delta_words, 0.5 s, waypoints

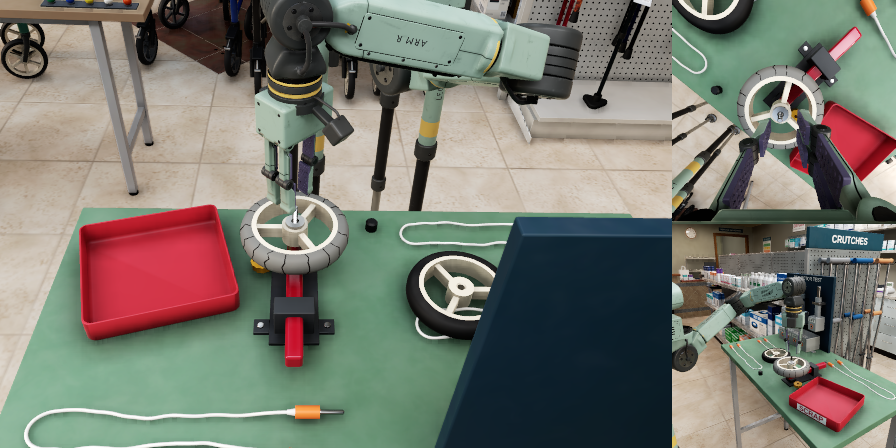R -29 510 619, 0 100 -1, -67 -1 -74, 33. Camera 670, 4 68 73, 100 -6 0

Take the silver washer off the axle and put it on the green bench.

R right 2 down 41 away 5 cw 30
